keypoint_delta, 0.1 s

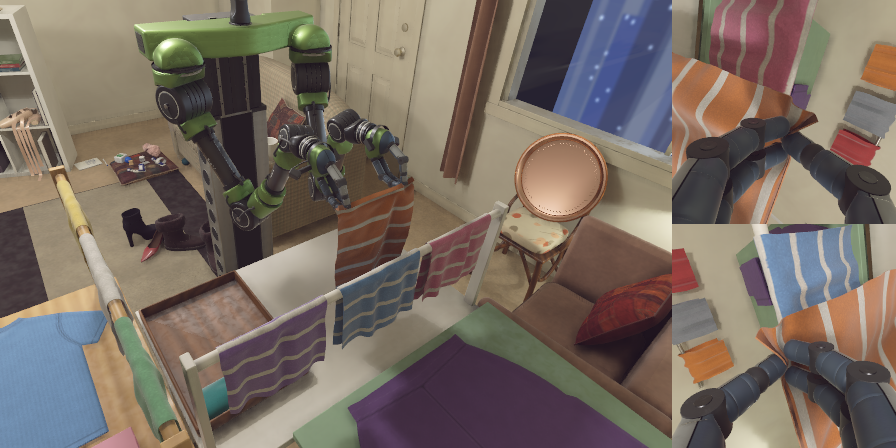R 46 543 817, 50 56 -66, -19 81 55, 0, tips 0 -7 146, 12 9 147, -12 7 148. L 190 542 926, 50 56 -66, 47 -82 -34, 0, tips 0 7 145, 12 -4 147, -12 -4 147. Base. Camera 1004, 3 59 80, 100 -5 0

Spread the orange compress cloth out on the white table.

R499500500500500499500500499t500506498i500498499m500495498 L501500501501500500501500500t500477487i500517491m500518491 B500500500
